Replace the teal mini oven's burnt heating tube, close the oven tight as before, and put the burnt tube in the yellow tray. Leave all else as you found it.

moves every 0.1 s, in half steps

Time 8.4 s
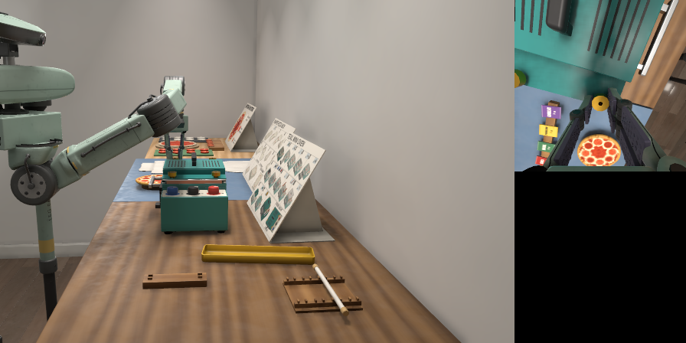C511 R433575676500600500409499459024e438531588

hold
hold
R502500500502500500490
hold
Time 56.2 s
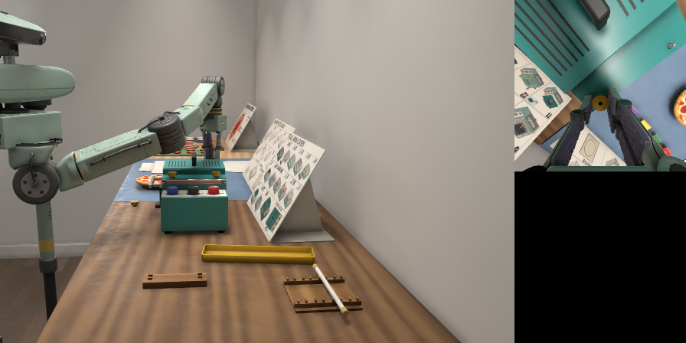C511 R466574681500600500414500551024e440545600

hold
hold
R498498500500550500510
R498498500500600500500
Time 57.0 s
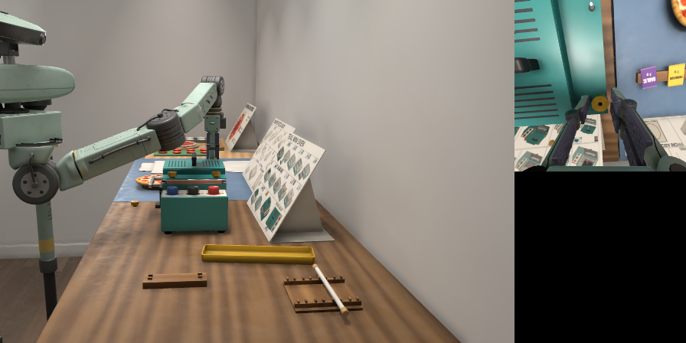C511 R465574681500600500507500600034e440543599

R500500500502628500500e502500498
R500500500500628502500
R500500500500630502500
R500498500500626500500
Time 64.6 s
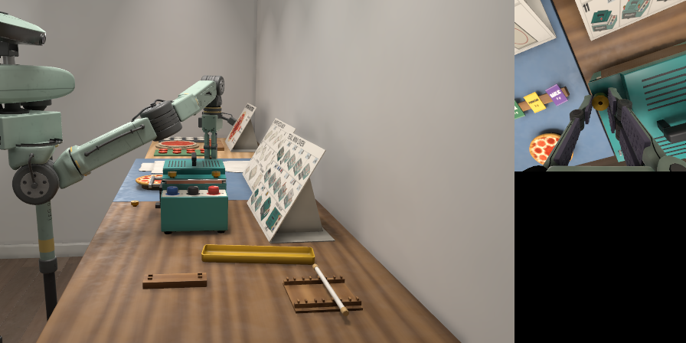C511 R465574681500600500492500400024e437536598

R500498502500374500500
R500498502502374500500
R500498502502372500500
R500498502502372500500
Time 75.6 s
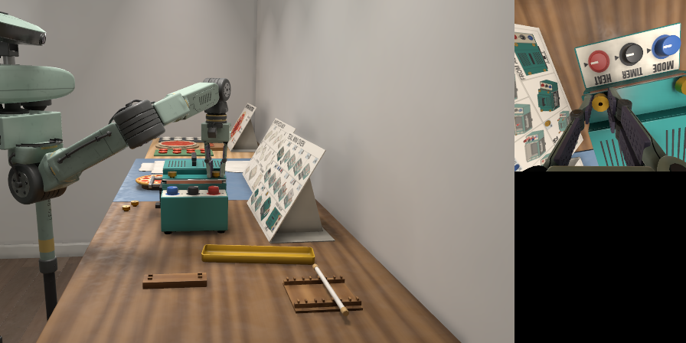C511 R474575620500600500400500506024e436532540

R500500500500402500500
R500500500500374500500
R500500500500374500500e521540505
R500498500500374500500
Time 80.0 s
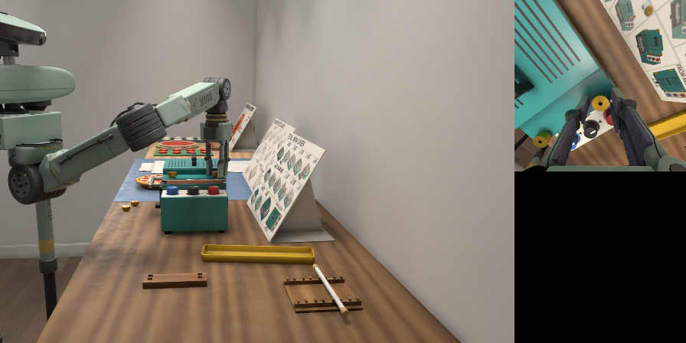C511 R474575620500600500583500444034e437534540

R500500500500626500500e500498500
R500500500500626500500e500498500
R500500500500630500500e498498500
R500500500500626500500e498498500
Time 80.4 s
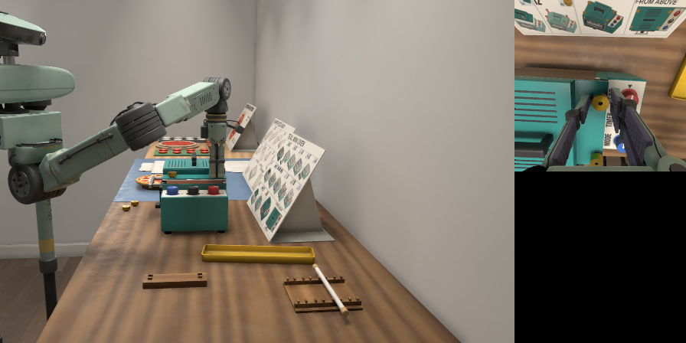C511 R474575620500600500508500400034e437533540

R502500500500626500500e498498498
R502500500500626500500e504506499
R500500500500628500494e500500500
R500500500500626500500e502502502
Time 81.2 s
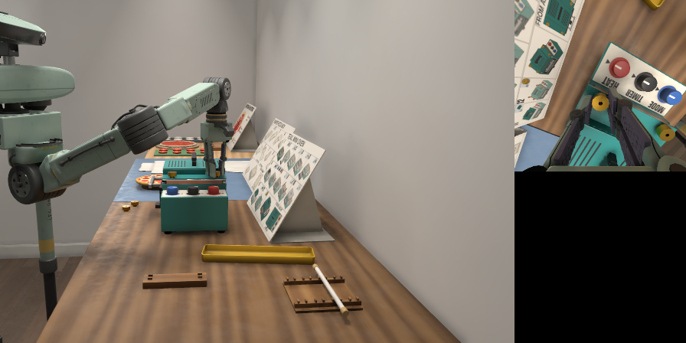C511 R474575621500600500426500433025e438535541

R500500500500372500495e521540505
R500500500500374500500
R500500500500372500500e509520503
R500500500500370500500e502506502
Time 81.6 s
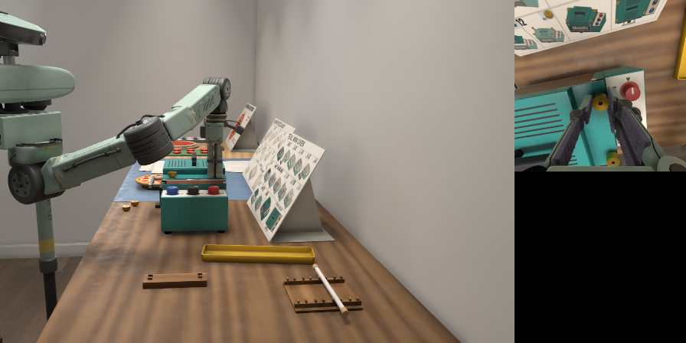C511 R474575620500600500506500400024e441542541

R500500500500370500500e502506500
R500500500500372500500e500498500
R500500500500372500500
R500500500500374500500e496492499
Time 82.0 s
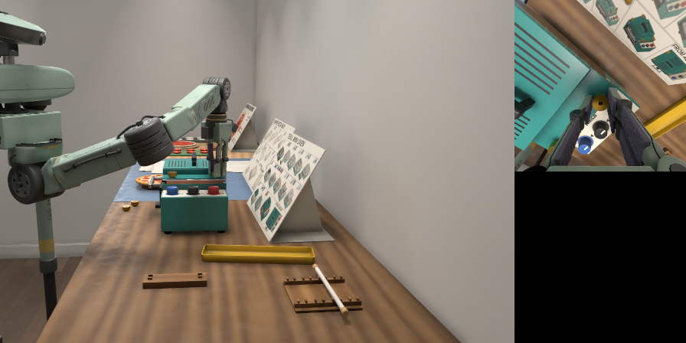C511 R474574620500600500582500443024e441542541

R500500500500372500500
R500500500500374500500e498496498
R500500500500372500500e500500500
R500500500500370500500e498496498
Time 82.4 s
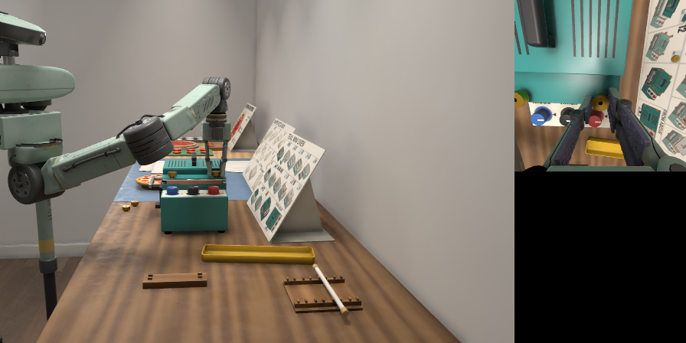C511 R474574620500600500596500529024e441542541

R500500500500372500500e500500500
R500500500500374500500e502504500
R500500500500374500500e500498500
R500500500500372500500
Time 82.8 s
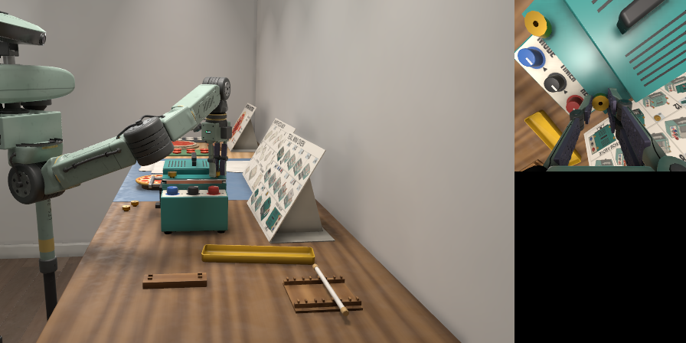C511 R474574620500600500538500593024e441542541

R500500500500372500500e498496500
R500500500500374500500e500500502
R500500500500374500500
R500500500500370500500e502502502
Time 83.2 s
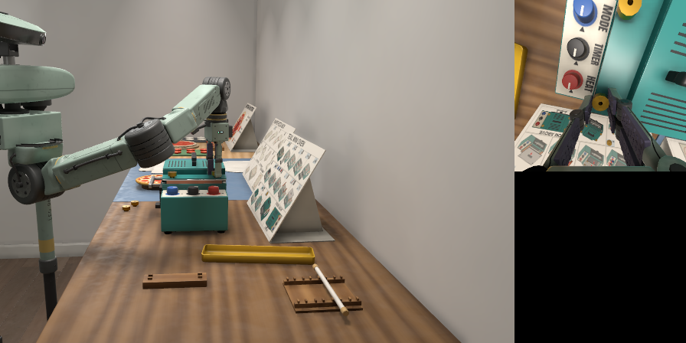C511 R474574620500600500452500587024e441543541

R500500500500380500500
R500500500500422500500
R500500500500466500500
hold
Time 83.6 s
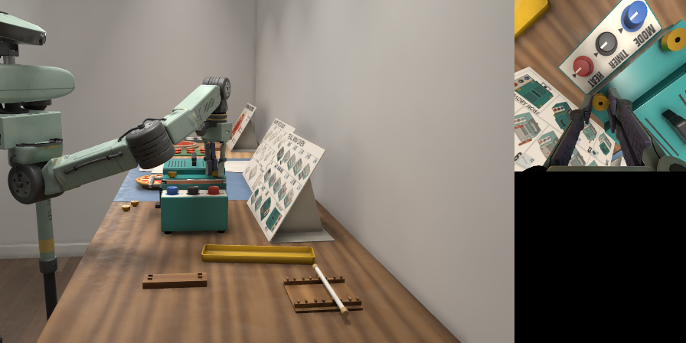C511 R474574620500600500417500556024e442544542

hold
R500500500500550500510e491480497
R500502498500600500500
R500502498500624500500
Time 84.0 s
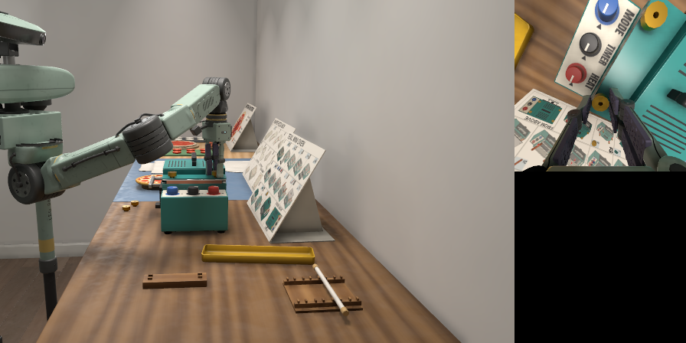C511 R474575620500600500449500586033e440541541

R500500498500630500500
R498498500500628502500
R500500500500626502500
R500500500500626500500e492486499
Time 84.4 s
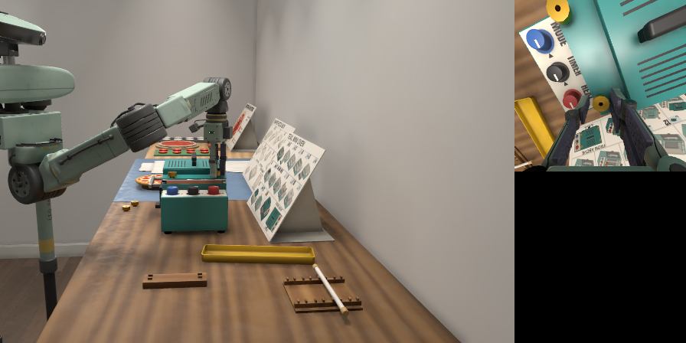C511 R474575620500600500536500593034e437534540

R500500500500628498500e496494499
R500500500500626500500e500502498
R500500500500626500500e498496498
R500500500500626500500e500500500
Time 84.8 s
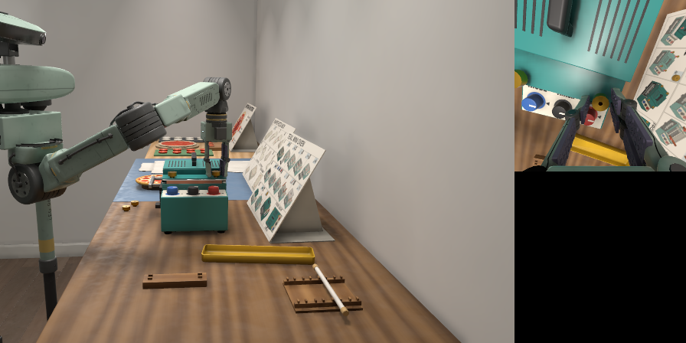C511 R474575620500600500595500531034e437533540

R500500500500628500500e502504500
R500500502500630500500e502504500
R500500502500626500500e502502500
R500500500500626500500e498498498
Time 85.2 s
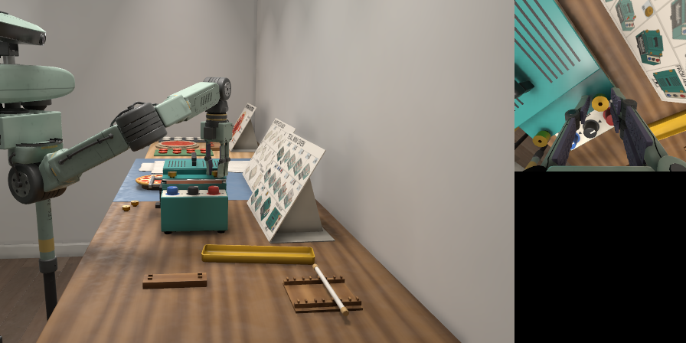C511 R474575620500600500584500445034e437534541

R500500500500628500500e497500496
R500500500500628500500e498498500
R500498500500626500500e500500500
R500500500500628500500e498496500
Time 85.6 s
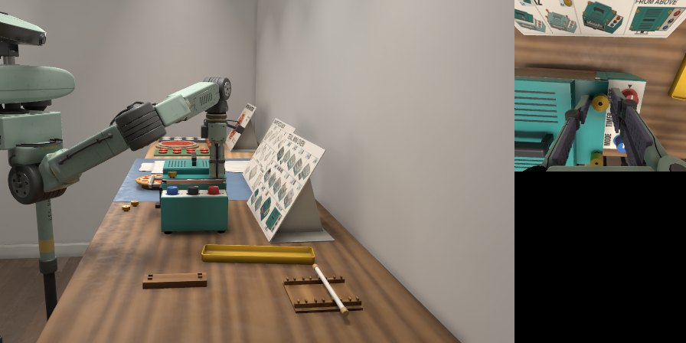C511 R474574620500600500509500400034e437533540

R500500500500626500500e502504498
R500500500500628500500e500498500
R500500500500626500494e502504502
R502500500500628500500e499494504
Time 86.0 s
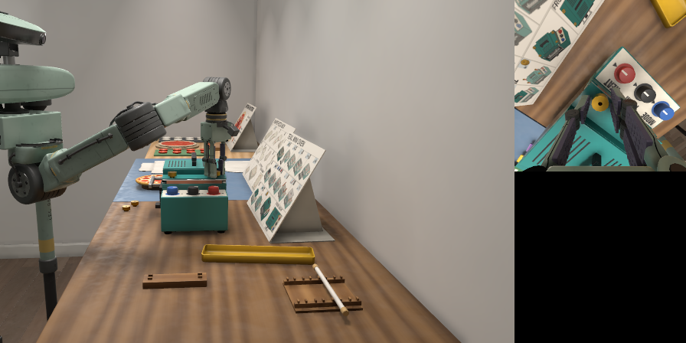C511 R474575620500600500427500431033e437533540

R500500500500612500487e504508501
R500500500500528500500
R500500500500436500500e521538503
R500500500500384500500
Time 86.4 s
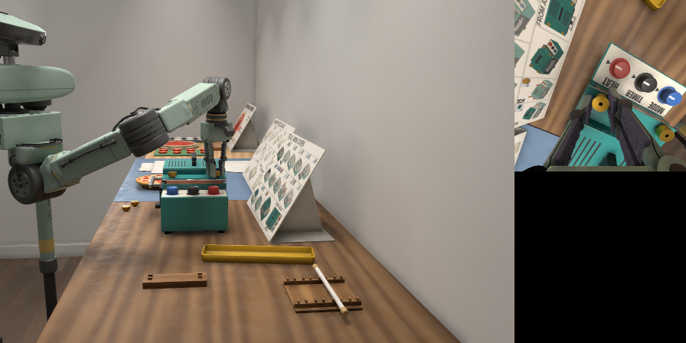C511 R474574620500600500426500433025e438537541

R498500500500372500495
R498500500500374500500
R498500500500372500500e505510503
R498500500500374500500
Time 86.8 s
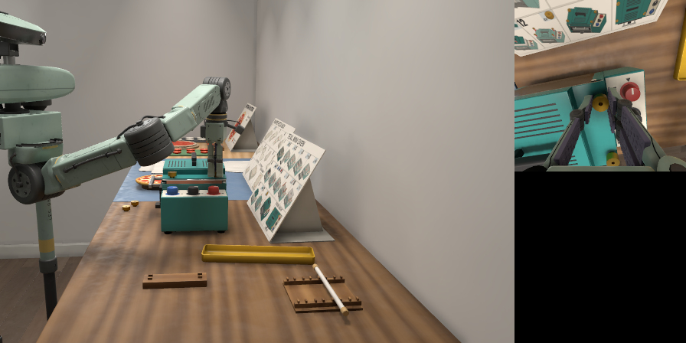C511 R474574621500600500506500400024e441542541

R498500500500370500500e498494500
R500500500500372500500
R500500498500372500500e498494498
R500500498500372500500e498498498
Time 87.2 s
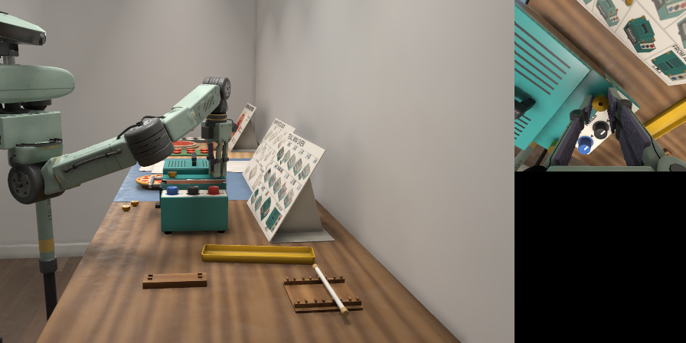C511 R474574621500600500582500443024e441543541

R500500498500372500500e500500500
R500500498500374500500e500498500
R500500498500374500500
R500500498500372500500e498496498
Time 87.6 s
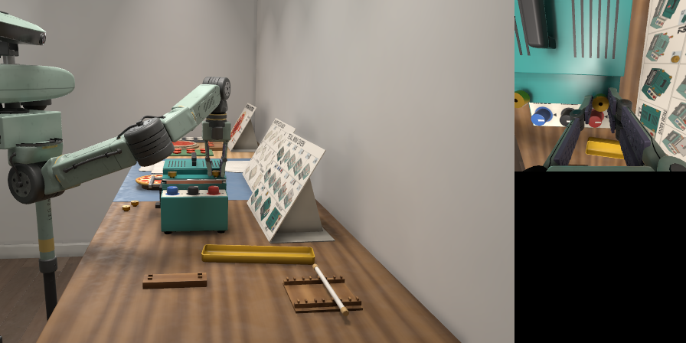C511 R474574620500600500596500528024e441543541

R500500498500372500500
R500500500500372500500e496492499
R502500500500374500500e498498498
R502500500500372500500e498496498
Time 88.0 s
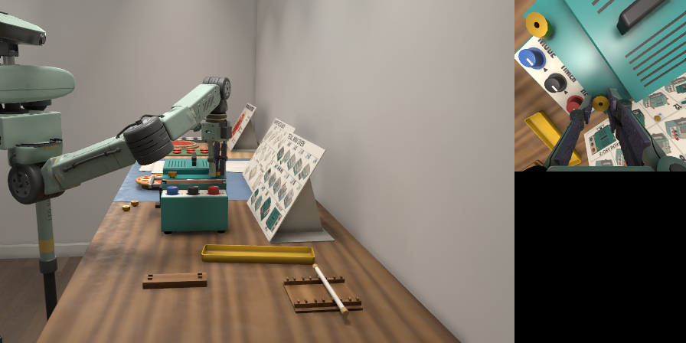C511 R474574620500600500538500592024e441542541

R502500500500372500500e500500498
R502500500500372500500
R502500500500374500500e498498498
R500500500500374500500
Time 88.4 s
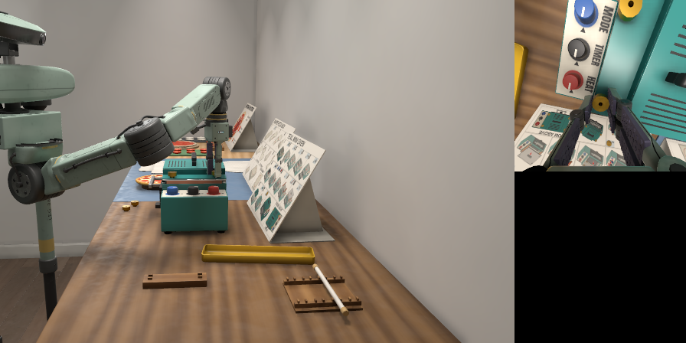C511 R474574620500600500451500587024e441542541

R500500500500382500500
R500500500500422500500
hold
R500500500500494500500
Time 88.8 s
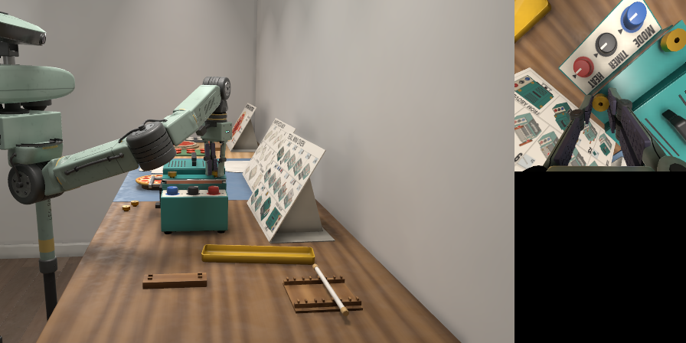C511 R474574620500600500418500557024e442545542

hold
hold
R500500500500550500510
R500500502500600500500
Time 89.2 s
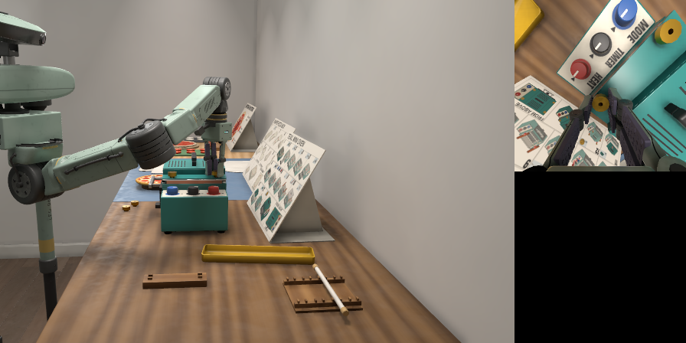C511 R474574620500600500432500573028e442544542

R500500502500624500500e483462493
R500500500500626500500
R500500498500628500500
R500500500500626500500
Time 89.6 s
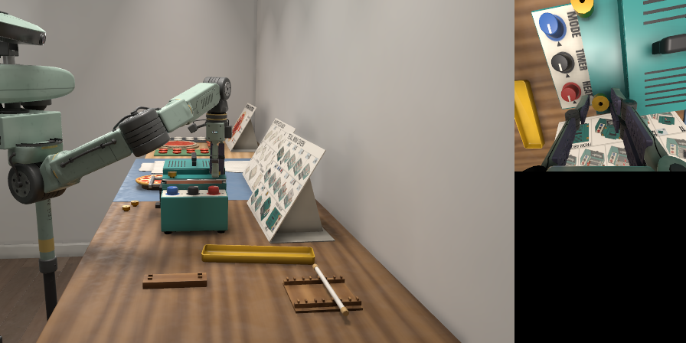C511 R474574620500600500514501599034e439537541

R500500500502628500500e485474496
R500500500500628500500e491488497
R500500500500626500500e498498498
R500500500500626500500e500498500
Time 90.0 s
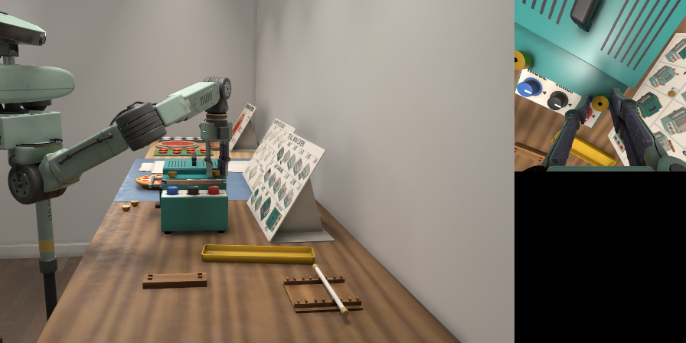C511 R474574620500600500586500551034e437533541

R500500500500628500500e502506498
R500500500500626500500e500500498
R500500500500628500500e500502498
R500498500500628500500e495494497
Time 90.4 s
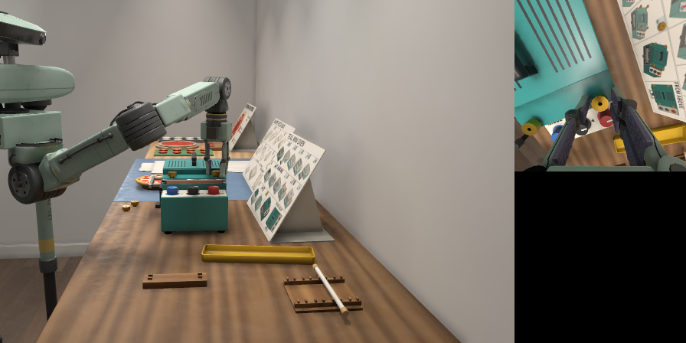C511 R474574620500600500594500465034e437533541

R500500500500628500500e500502500
R500500500500628500500e498498500
R500500502500628500500e504506501
R500500500500628500500e498496500
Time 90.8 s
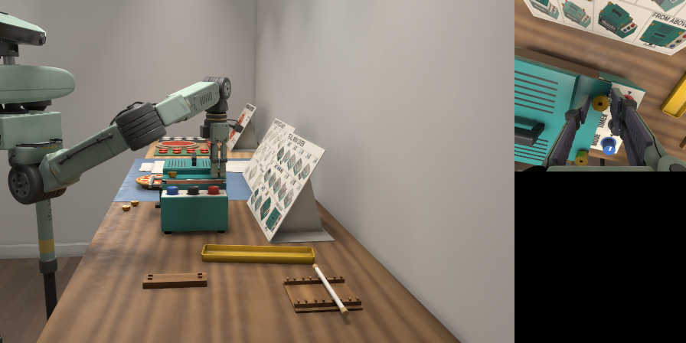C511 R474574621500600500531500405034e437533541

R500500500500628500500e502502500
R500500500500628500500e498496500
R500500500500626500500e502502502
R500500500500628500494e500500500
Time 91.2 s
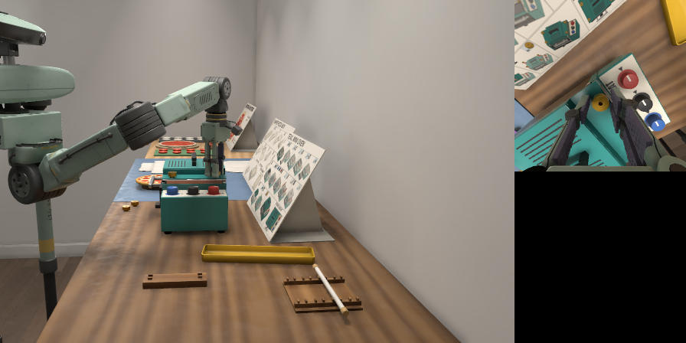C511 R474574620500600500444500417034e436533541

R500500500500626500500e502504502
R502500500500610500488
R500500500500528500500
R500500500500438500500
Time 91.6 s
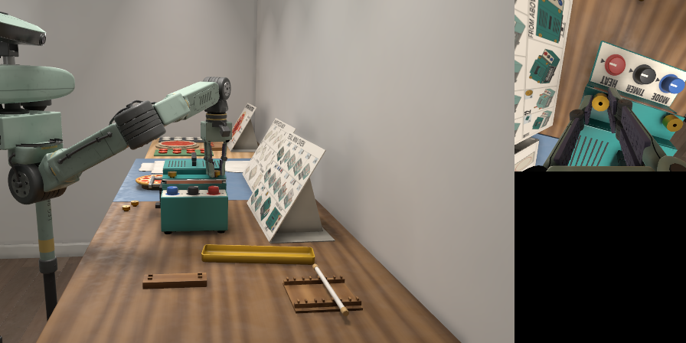C511 R474574621500600500413500450025e436533541

R500500500500384500500e523540502
R500498500500370500495
R500498500500374500500
R500498500500374500500
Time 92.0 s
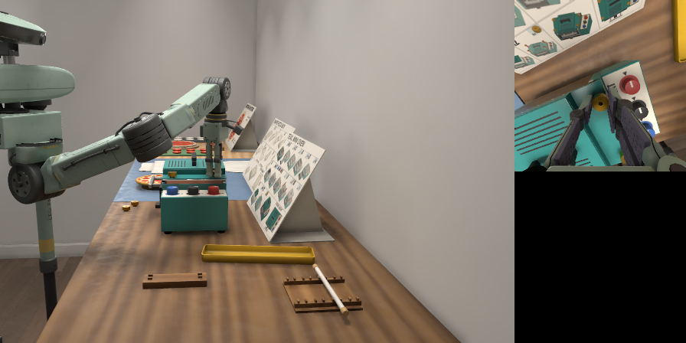C511 R474574621500600500484500401024e440540541

R500498500500372500500e505510503
R500498500500370500500
R500498500500372500500e498496500
R500498500500374500500e500498500
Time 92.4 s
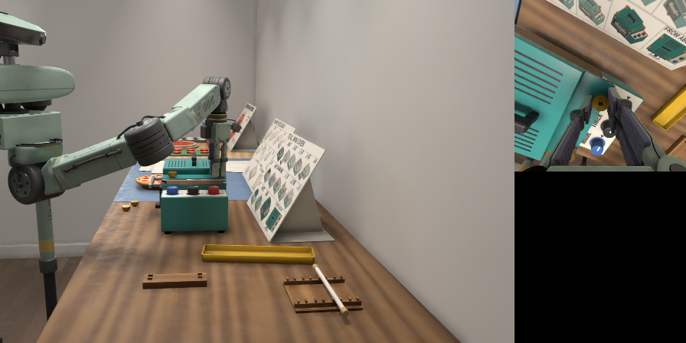C511 R474574620500600500567500426024e441542541

R500498500500374500500e498496498
R500498500500372500500e498496500
R500498500500370500500
R500498500500372500500e498496498
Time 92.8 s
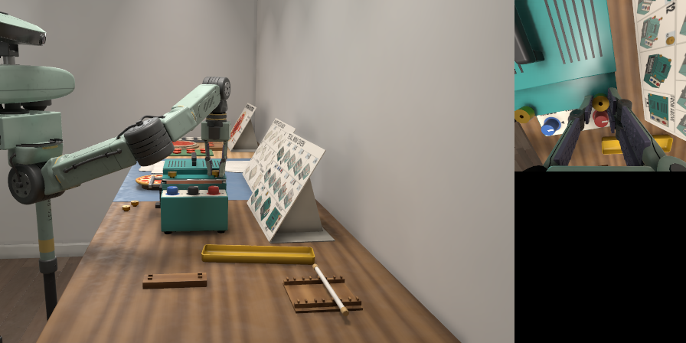C511 R474574620500600500600500507024e441542541

R500498500500372500500
R500498500500374500500e496492499
R500498502500370500500
R500498502500370500500e498494498
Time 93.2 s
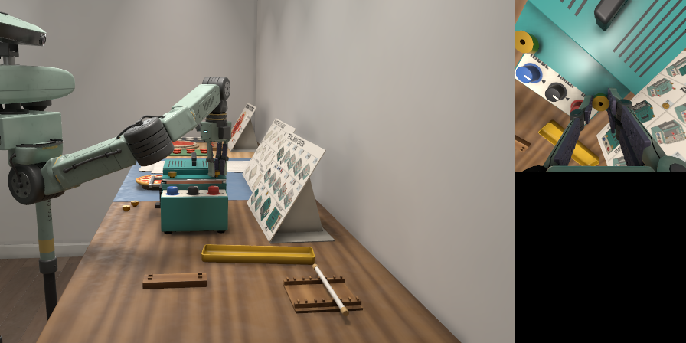C511 R474574620500600500558500582024e441542541

R500498500500372502500e500498500
R500498500500372500500e500498500
R500498500500374500500e498498500
R500498500500370500500
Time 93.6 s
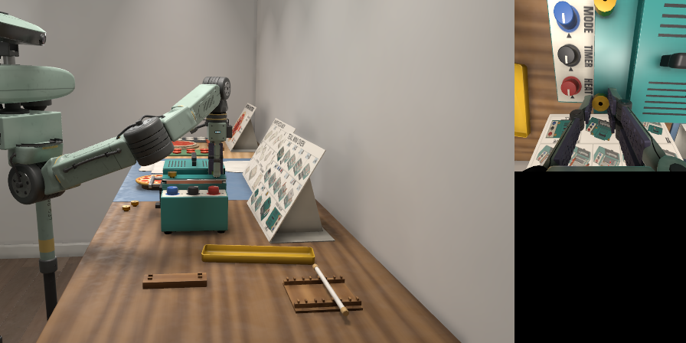C511 R474574620500600500472500596024e441542541

R500498500500372500500
R500498500500382500500e507512503
R500498500500422500500
R500498500500470500500
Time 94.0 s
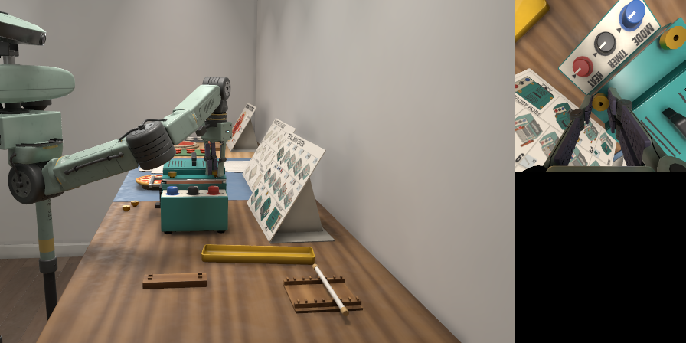C511 R474574620500600500418500557024e442545542

hold
hold
R500498500500550500510
R498498498500600500500
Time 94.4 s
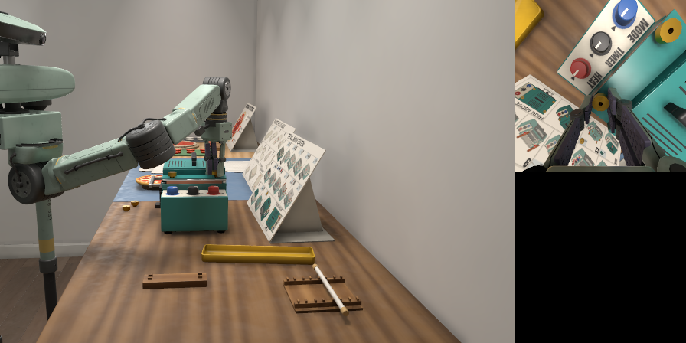C511 R474574620500600500431500573025e442544542

R498498498500626500500
R498500498500628500500e481460495
R500502500500626500500
R500500500500626500500
